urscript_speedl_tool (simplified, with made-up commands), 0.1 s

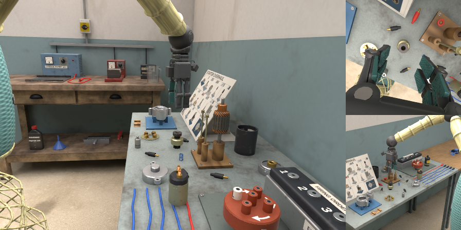R 27 203 860, 0 100 1, 35 1 -94, 62. Base. Camera 392, 1 29 96, 100 -3 0

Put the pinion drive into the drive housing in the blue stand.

speedl(in_tool([0.004, -0.001, 0.169, 0.00, 0.00, 0.00]), a=5)
rq_move(114)
set_base([0.000, 0.000, 0.00])
